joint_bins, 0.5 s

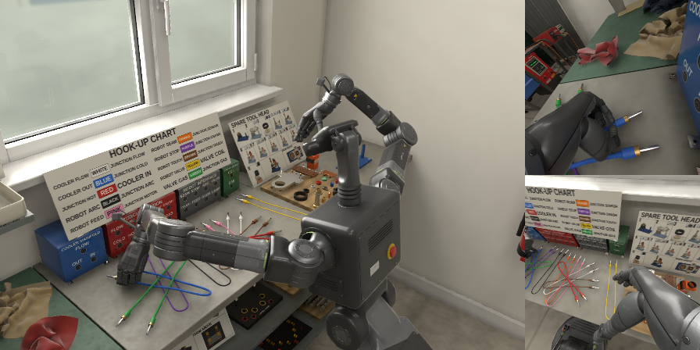R joints 144 72 -88 101 -58 95 -121, 396 -281 332, -27 55 -79, 94 -3 -34, 96, tips 15 -12 123, 21 106 124, 4 106 125, -13 107 122, -28 104 102. L joints 114 39 -124 73 -100 96 -24, 587 419 1, 20 11 -97, 50 -87 0, 0, tips 17 -36 107, 19 -54 109, 6 -43 75, -10 -40 66, -21 -39 60. Torso joints 168. Base. Camera -433 992 974, 56 -68 -47, -77 -64 2

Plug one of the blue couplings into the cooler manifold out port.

128 128 128 128 128 128 128 255 128 128 128 128 128 128 128 128 128 128 128 128 128 128 128 140 131 130 135 130 138 125 1 129 124 126 129 132 125 128 128 125 128 129 126 128 128 126 128 128 128 128
